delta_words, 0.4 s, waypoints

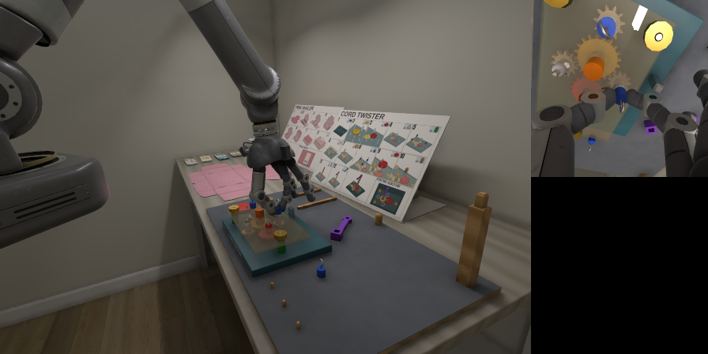R 6 282 616, 7 100 -6, 74 -1 67, 9, tips 0 -16 174, 30 96 176, 0 17 177, -30 96 176. Base. Camera 374, -2 32 95, 100 8 0

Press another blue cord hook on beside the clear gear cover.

R down 9 tipaway 0 close 9t500533480i500499500m500448464r500500500 B500500500
